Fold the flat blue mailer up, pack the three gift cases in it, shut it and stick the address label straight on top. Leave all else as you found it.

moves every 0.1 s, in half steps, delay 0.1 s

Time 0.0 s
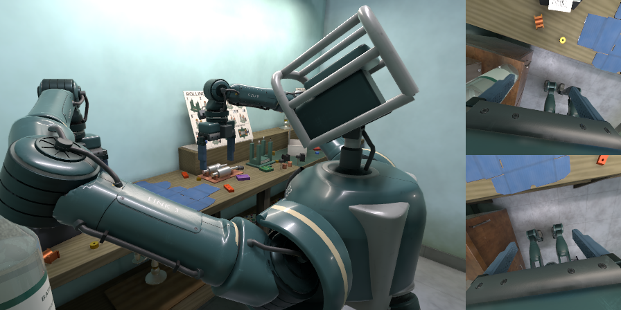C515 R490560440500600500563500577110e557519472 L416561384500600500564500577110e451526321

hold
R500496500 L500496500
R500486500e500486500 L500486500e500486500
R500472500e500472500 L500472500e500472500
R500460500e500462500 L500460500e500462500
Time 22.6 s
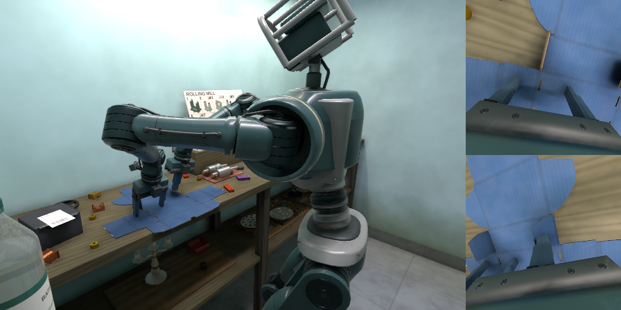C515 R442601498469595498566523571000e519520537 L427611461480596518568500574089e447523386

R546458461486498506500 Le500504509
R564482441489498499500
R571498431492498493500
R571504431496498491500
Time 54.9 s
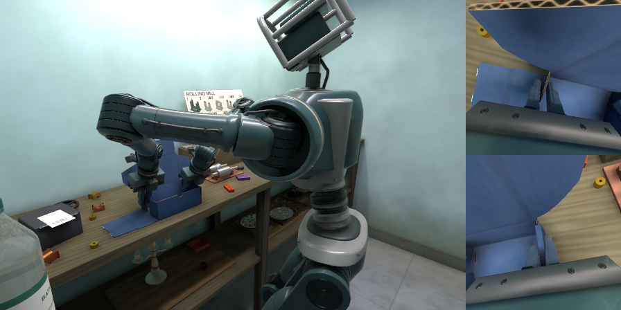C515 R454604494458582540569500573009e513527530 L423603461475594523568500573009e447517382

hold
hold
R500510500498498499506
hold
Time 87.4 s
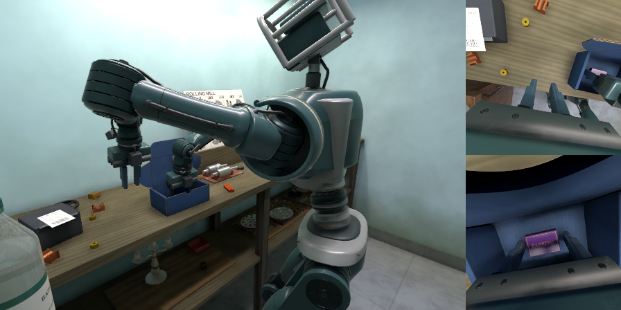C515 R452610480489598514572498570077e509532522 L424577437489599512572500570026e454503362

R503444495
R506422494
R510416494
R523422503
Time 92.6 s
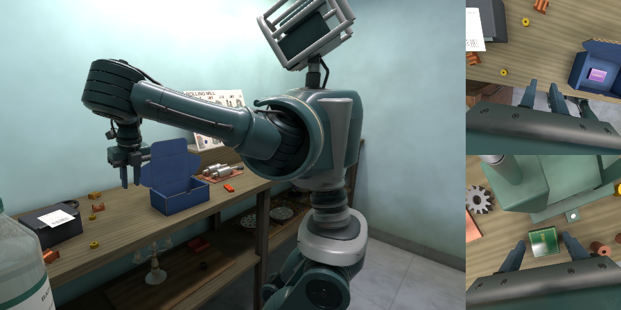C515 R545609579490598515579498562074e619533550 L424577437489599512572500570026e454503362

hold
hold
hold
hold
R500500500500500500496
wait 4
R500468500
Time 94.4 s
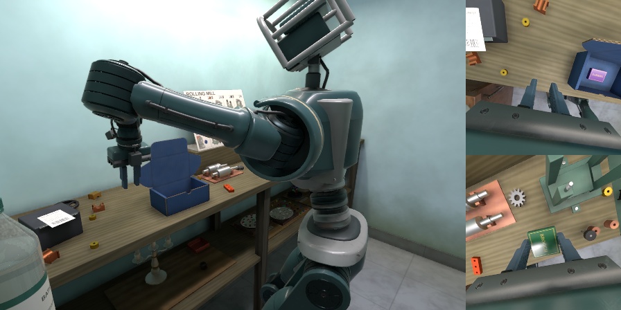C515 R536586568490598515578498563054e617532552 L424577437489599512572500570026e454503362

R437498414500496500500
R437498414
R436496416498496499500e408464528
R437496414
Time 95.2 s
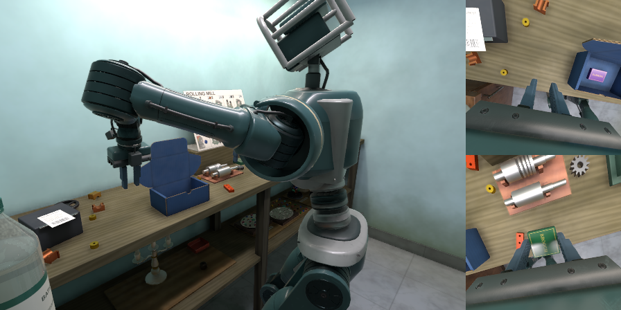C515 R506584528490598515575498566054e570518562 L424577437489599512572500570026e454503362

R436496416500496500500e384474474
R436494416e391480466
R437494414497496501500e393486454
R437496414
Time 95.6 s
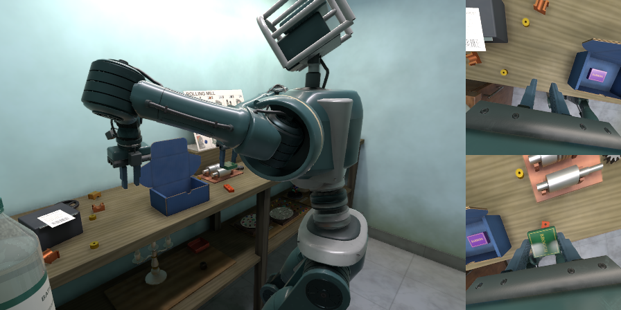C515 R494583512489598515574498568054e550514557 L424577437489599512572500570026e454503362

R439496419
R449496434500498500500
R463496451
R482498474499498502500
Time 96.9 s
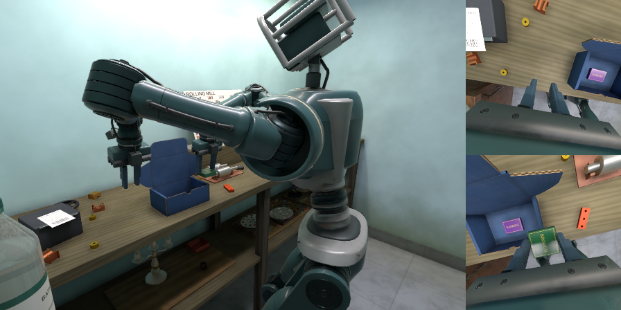C515 R473583489489598514572498569054e523514540 L424577437489599512572500570026e454503362

R416520462
R421526464
R443540476
R467554489
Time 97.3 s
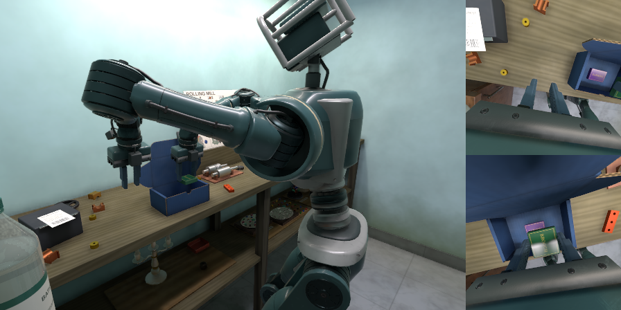C515 R456587481489598514572498569054e512519527 L424577437489599512572500570026e454503362

R485562499
R494562503
R496550503
R499536502
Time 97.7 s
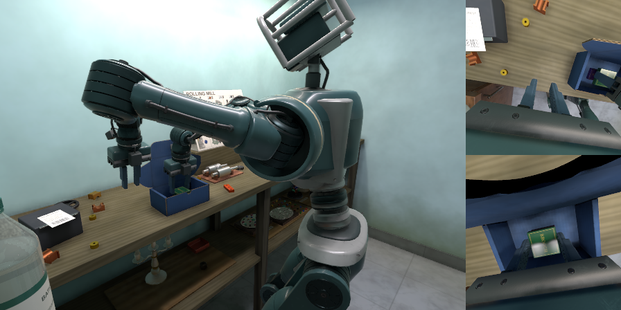C515 R451600480489598514572498569054e509526523 L424577437489599512572500570026e454503362

R499526502
R500520500500500500516
R502520501
R502518501
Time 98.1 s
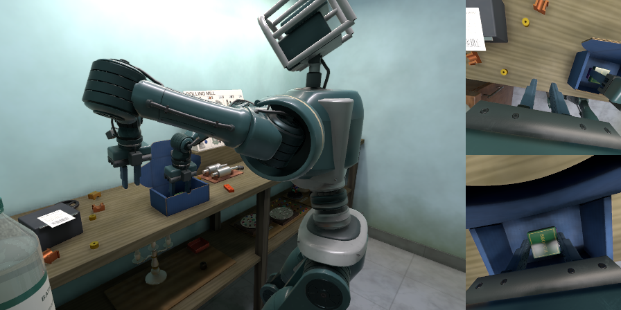C515 R451605480488598514572498569055e508529522 L424577437488599512572500570026e454503362

hold
R501492498
R502468496e500474500 Le500500500
R506438494
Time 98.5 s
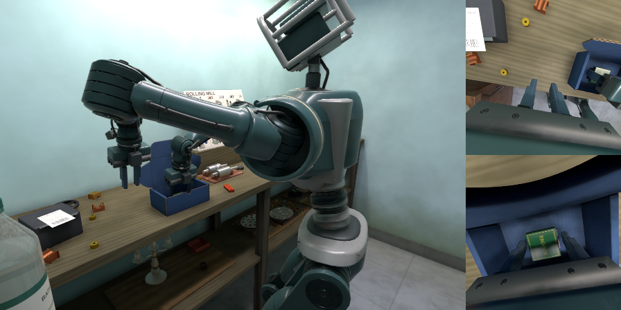C515 R451607480489598514572498570071e508530522 L424577437489599512572500570026e454503362

R510420494
R518416496500500500505
R544434515
R572456534
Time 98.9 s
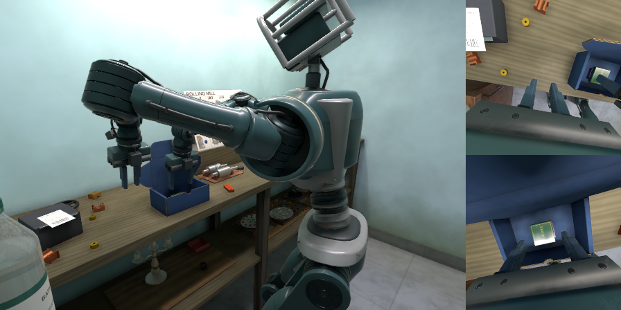C515 R453591479488598514572499570074e510520524 L424577437489599512572500570026e454503362

R587472545
R589478546
R577484539501500498500
R558490531
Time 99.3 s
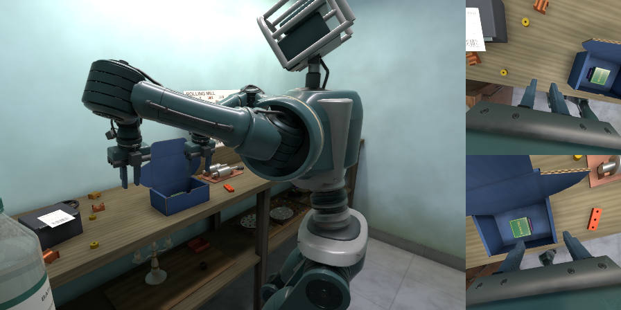C515 R472583488488598514572499570076e524513541 L424577437489599512572499570026e454503362

R532496517
hold
R500500500
hold
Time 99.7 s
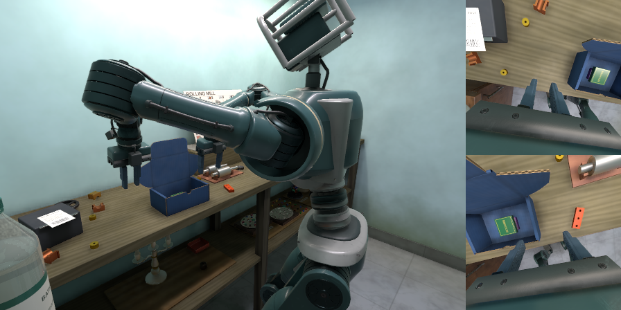C515 R478582491489598514572498570076e527513543 L424577437489599512572499570026e454503362

hold
hold
B499498500
B499496500
B498494500
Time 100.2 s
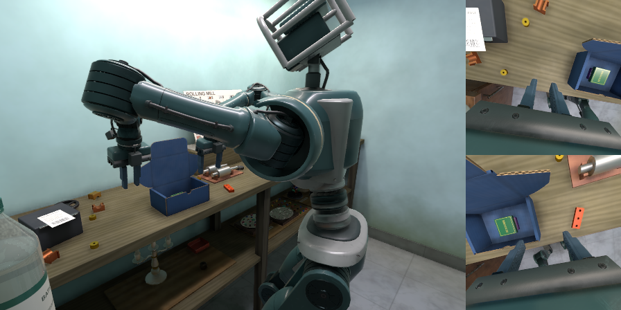C515 R478582492489598514572498570076e528513544 L424578437489599512572499570026e454503363

B498493500
B498491500
B497490500
B496488500
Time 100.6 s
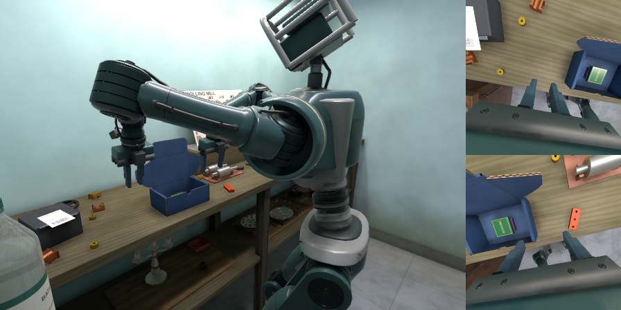C515 R481582494489598514572498570076e531513547 L427577440489599512572499570026e457503366

B496487500
B496485500
B495484501
B495482501
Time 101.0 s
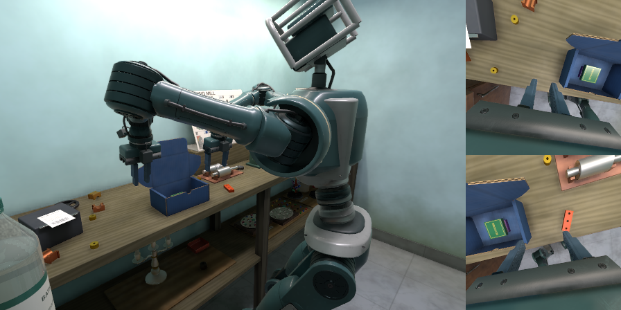C515 R485582498489598514572498570076e534513550 L430577444489599512572500570026e460503369

B494481500
B494479500
B493478500
B493477500
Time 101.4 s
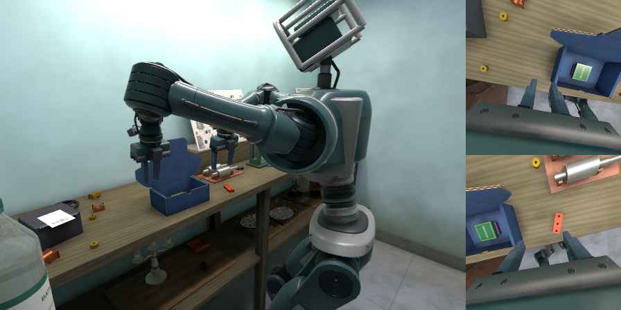C515 R491582504489598514572498570076e540513556 L437578450489599512571500570026e466503375

B493475500
B492474500
B492473500
B492472500
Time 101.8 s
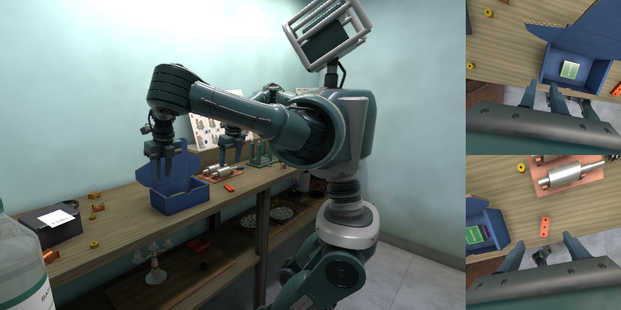C515 R498582512489598514572498570076e548513564 L444578458489599512571500570026e474503383

B491470501
B491469501
B490469500
B490468500
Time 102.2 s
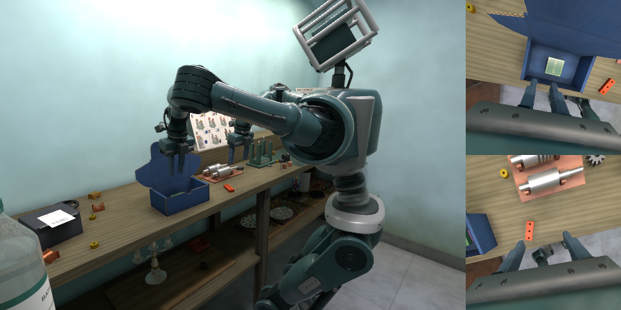C515 R508582522489598514572498570076e557513574 L454577468489599512571500570026e484503393

B490466500
B490465500
B490465500
B489464500
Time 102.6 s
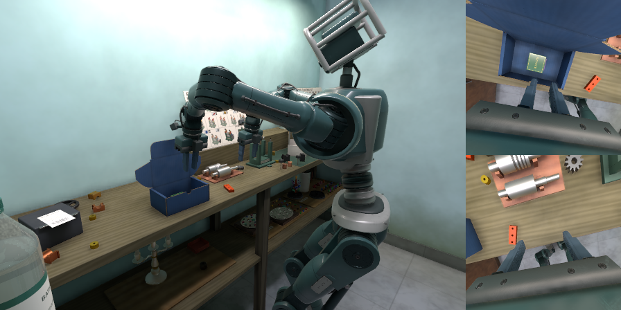C515 R518582533489598514572498570076e567513585 L464577479489599512571500570026e494503404

B489463500
B489463501
B489462501
B488461500
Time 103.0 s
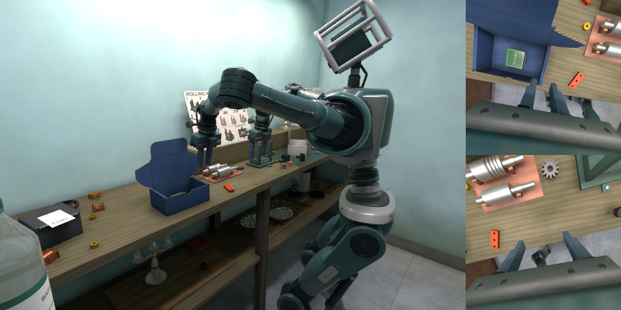C515 R531582547489598514572498570076e582513600 L477577492489599512571500570026e509503419

B488461500
B488461500
B488460500
B488460500
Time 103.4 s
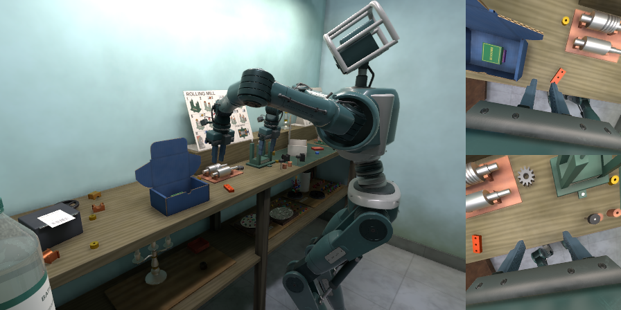C515 R542582558489598514572498570076e591513610 L488577503489599512571500570026e518503429

B488459501
B488459501
B488459500
B488460500
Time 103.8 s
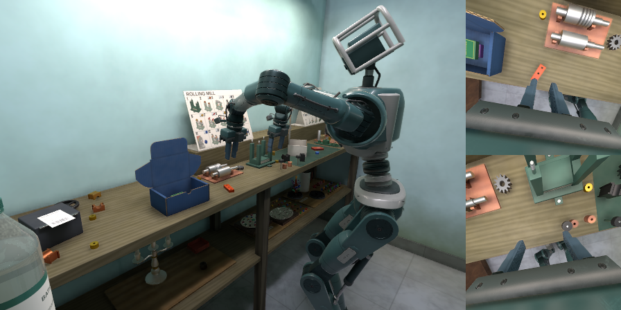C515 R557582573489598514571498570076e607513627 L503577518489599512571500570026e534503445

B488459500
B488459500
B488459500
B488460501
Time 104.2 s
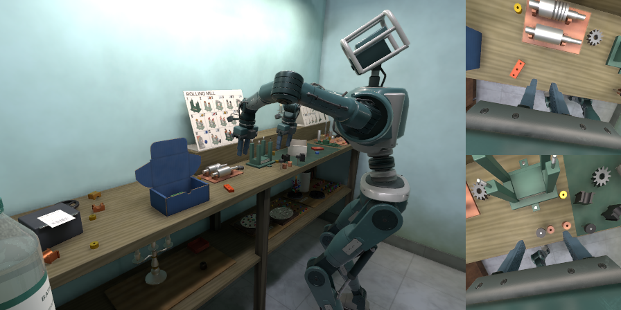C515 R569582587489598514571498570076e620513641 L516577532489599512571500570026e547503459

B488460501
B488460500
B488460500
B488461500
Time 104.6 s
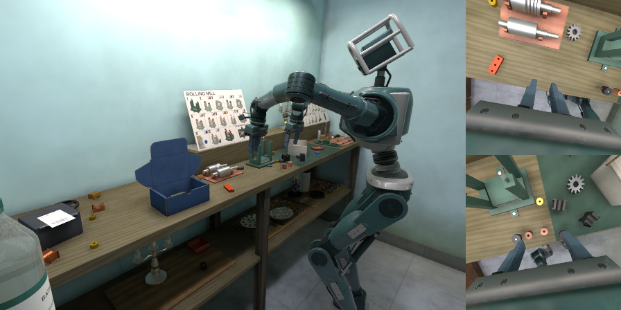C515 R582582600489598514571498570076e632513654 L528577545489599512571500570026e560503472

B488462500
B489462500
B489462501
B489463501
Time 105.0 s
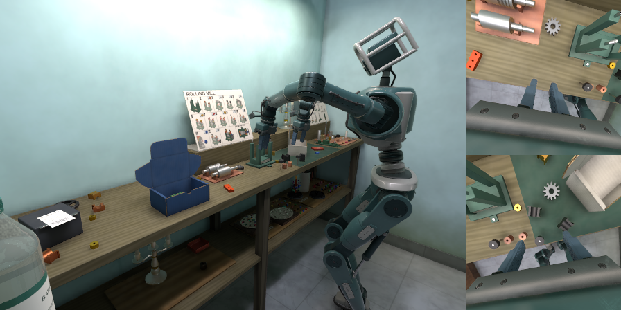C515 R593582611489598514571498570076e642513663 L539577556489599512571500570026e569503482

B489464500
B490465500
B490466500
B490467500
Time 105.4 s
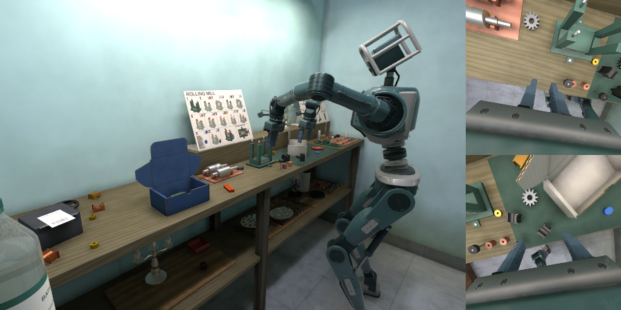C515 R605582625489598514571498570076e655513678 L552577570489599512571500571026e583503496

B490467500
B490468501
B491470501
B491471500
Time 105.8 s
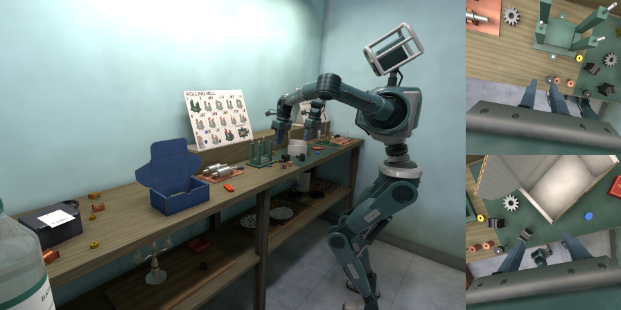C515 R616582635489598514571498570076e665513689 L562577580489599512571500571026e594503507

B492472500
B492473500
B492474500
B493475500
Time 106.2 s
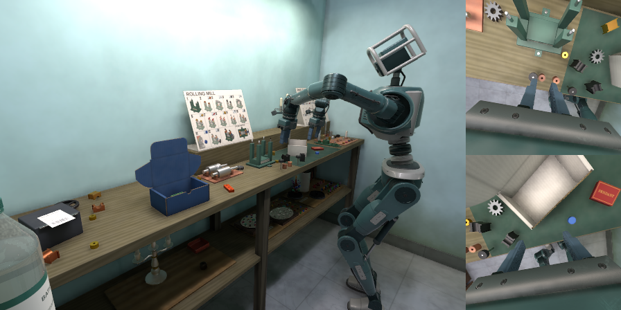C515 R623582643489598514571498570076e672513696 L570577588489599512571500571026e600503514

B493476500
B493478500
B494480500
B495481500
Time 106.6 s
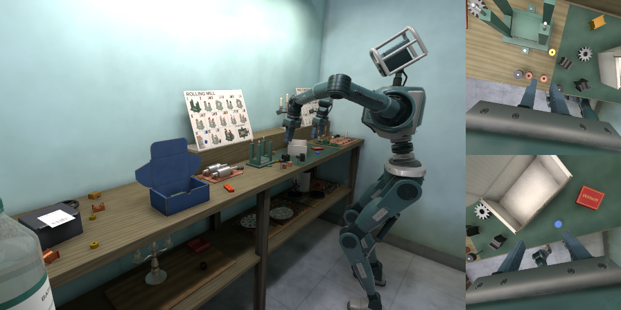C515 R631582651489598514571498570076e679513704 L577577596489599512571500571026e608503522

B495482501
B495484501
B495485500
B496487500
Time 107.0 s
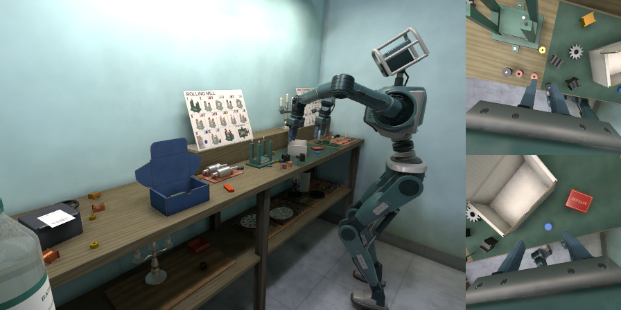C515 R637582658489598514571498570076e686513711 L583577603488599512571500571026e614503529

B497488500
B497490500
B497491500
B498493500
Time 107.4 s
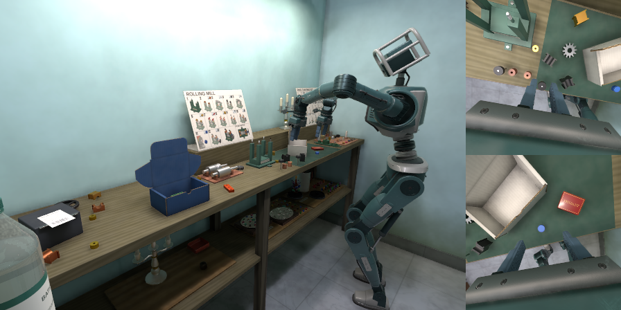C515 R640582661489598514571498570076e689513714 L586578606489599512571500571026e617503532

B498495500
B499496500
hold
hold
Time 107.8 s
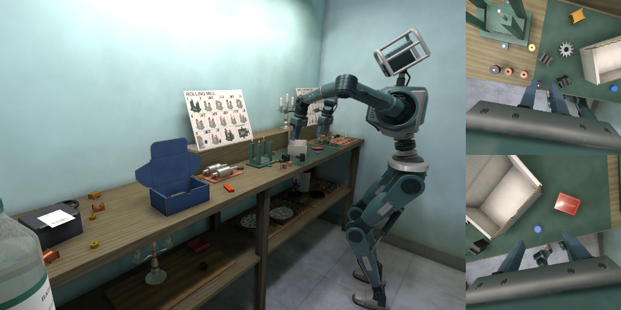C515 R642582663489598514571498570076e690513715 L588577608489599512571500571026e619503534

hold
hold
hold
R505506521500478500500
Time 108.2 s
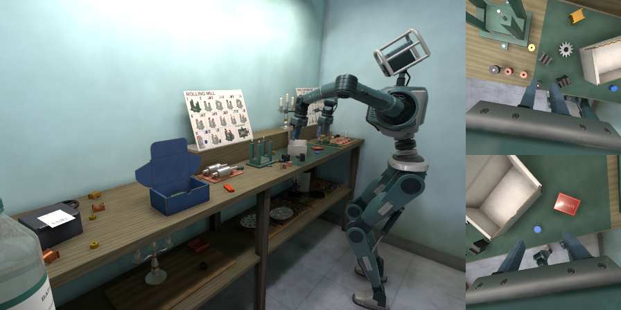C515 R642582663489598514571498570076e690513716 L588577608489599512571500571026e619503534

R509512539498456499500
R512516550498446499500
R513518552497444501500
R513518552499442502500
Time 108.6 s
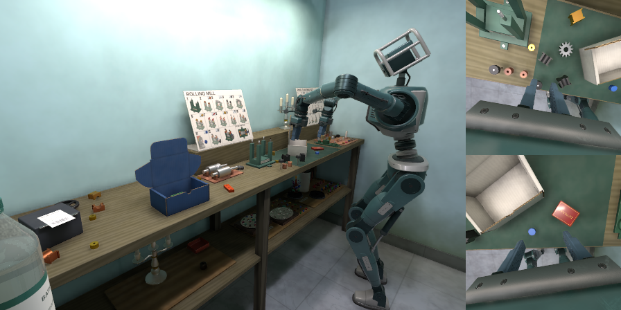C515 R644584672485598509545499589076e701516724 L588577608489599512571500571026e619503534

R513518552500442500500
R513518552500442500500
R513516552498442499500
R512514545498448499500e547506518
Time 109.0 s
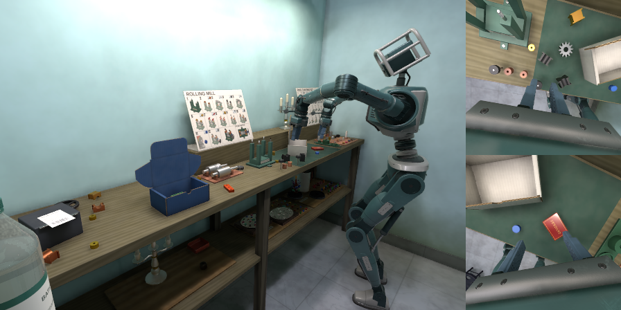C515 R647588683482598501503500600076e714520731 L588577608489599512571499571026e619503534

R511512535500458500500
R505506521502476501500
R502502508500492500500
R500500500
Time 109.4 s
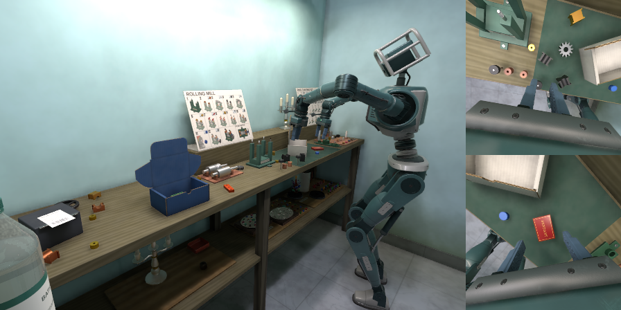C515 R649590690483598496478500598076e719521733 L588577608489599512571500571026e619503534

hold
R498504499500500500494
R494524499
R489544499
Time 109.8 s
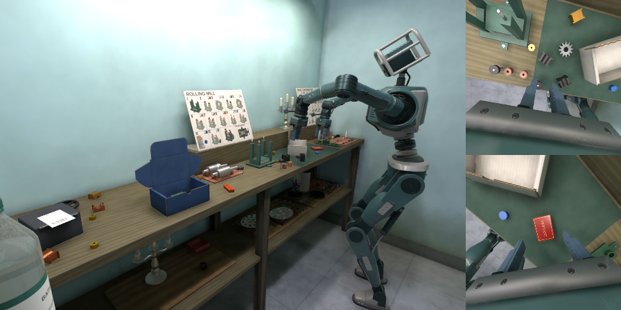C515 R649591689483598496478500597074e719521732 L588577608489599512571500571026e619503534

R489556499
R488558501500498500500
R491552500
R496544500
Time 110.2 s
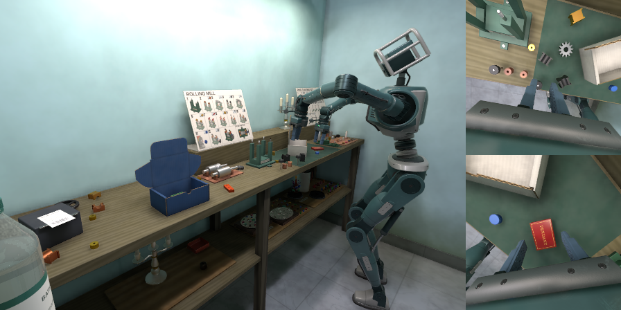C515 R646603689483599496477500597070e714527731 L588577608489599512571500571026e619503534

R500540500
R500536500
R500520500
R500506500
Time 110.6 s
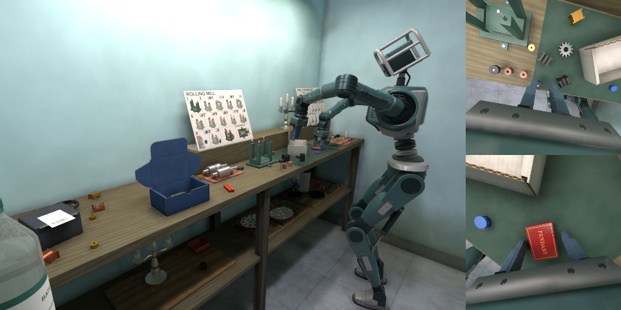C515 R646611689483598496477500597070e713530731 L588577608489599512571500571026e619503534

hold
R500504500500500500476
hold
hold
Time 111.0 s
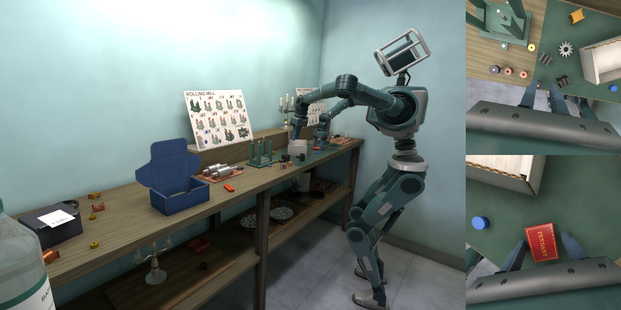C515 R646611689483598496477500597062e713530731 L588577608489599512571500571026e619503534

hold
hold
hold
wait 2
R501474498
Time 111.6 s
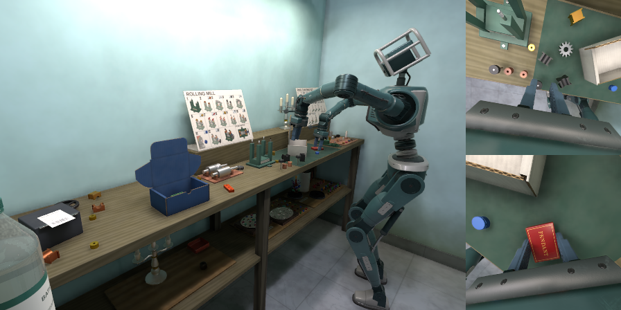C515 R646611689483598496477500597049e713530731 L588577608489599512571500571026e619503534

R501444498e510468503 Le501500498
R500424500500502500500
R499418497500506500500
R497424485500518500500
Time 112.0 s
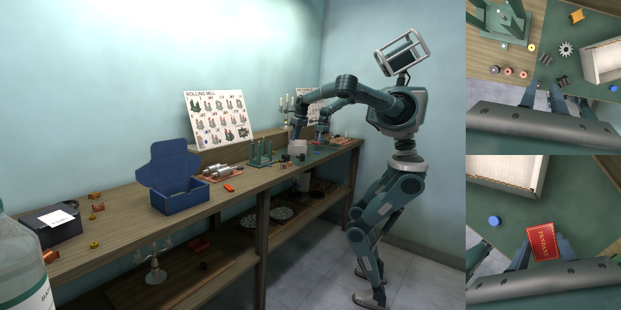C515 R646599689483598496478500598049e715525731 L588577608489599512571500571026e619503534

R496436470501534498500
R496456457501548498500
R495476450500558500500
R494486447500562500500e447478472
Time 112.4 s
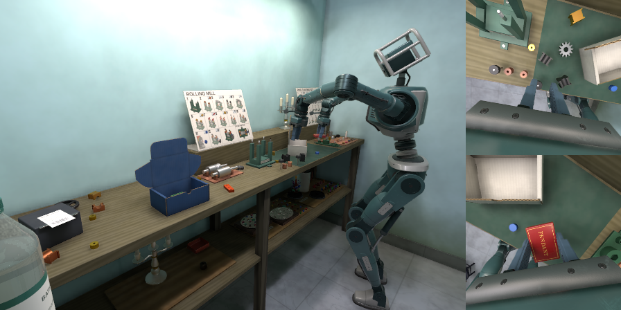C515 R645587680483598503512500599049e709518728 L588577608489599512571500571026e619503534

R493484446500562500500
R495484445500562500500
R496486448500560500500
R495486454499554502500
